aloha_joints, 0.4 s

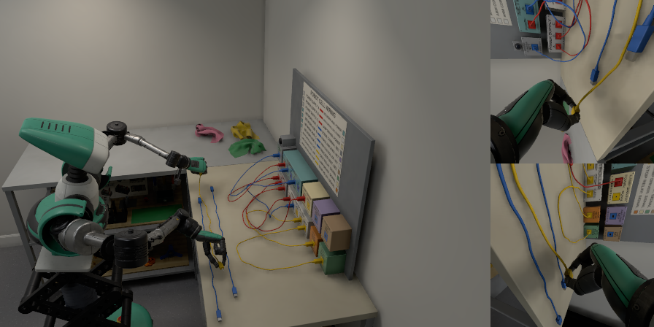R joints 120 47 -122 119 38 -84 53, 550 -243 54, 17 -69 -71, 97 24 0, 3, tips 15 33 124, 16 59 125, 7 45 63, -10 43 56, -22 42 51. L joints 122 74 -120 119 32 -71 33, 549 398 74, 15 69 -70, -98 20 -1, 3, tips 15 -33 124, 16 -59 126, 6 -44 65, -10 -42 57, -22 -41 52. Torso joints 190. Base. Camera 421 -1360 1091, 17 86 -48, 98 -20 -1
[2.131, 1.296, -2.100, 2.085, 0.563, -1.246, 0.569, 0.03, 0.015, -0.033, 0.124, 0.016, -0.059, 0.126, 0.006, -0.044, 0.065, -0.010, -0.042, 0.057, -0.022, -0.041, 0.052, 2.098, 0.819, -2.123, 2.079, 0.661, -1.464, 0.923, 0.04, 0.015, 0.033, 0.124, 0.016, 0.059, 0.125, 0.007, 0.045, 0.063, -0.010, 0.043, 0.056, -0.022, 0.042, 0.051, 0.190, 0.000, 0.000, 0.000]

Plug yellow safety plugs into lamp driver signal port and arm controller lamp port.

[2.247, 1.361, -2.027, 2.173, 0.739, -1.109, 0.255, 0.00, 0.016, -0.042, 0.121, 0.017, -0.049, 0.123, 0.006, -0.044, 0.064, -0.010, -0.042, 0.057, -0.021, -0.040, 0.053, 2.241, 0.980, -2.122, 2.199, 0.680, -1.241, 0.648, 0.00, 0.017, 0.044, 0.121, 0.018, 0.048, 0.122, 0.007, 0.045, 0.064, -0.010, 0.044, 0.055, -0.021, 0.042, 0.051, 0.190, 0.000, 0.000, 0.000]
